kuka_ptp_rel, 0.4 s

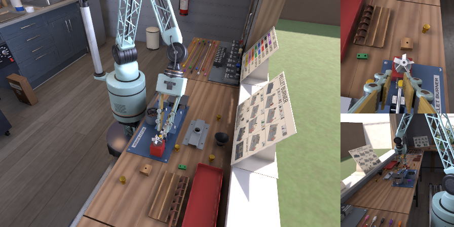R joints 128 22 119 -50 30 94, -517 -482 144, -48 1 -88, 1 100 0, 26. Torso joints 22. Base. Camera -1151 -692 823, 72 21 -66, 30 -95 3

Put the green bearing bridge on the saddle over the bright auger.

PTP_REL {A1 3.46, A2 5.34, A3 -13.00, A4 25.07, A5 7.41, A6 -28.51}
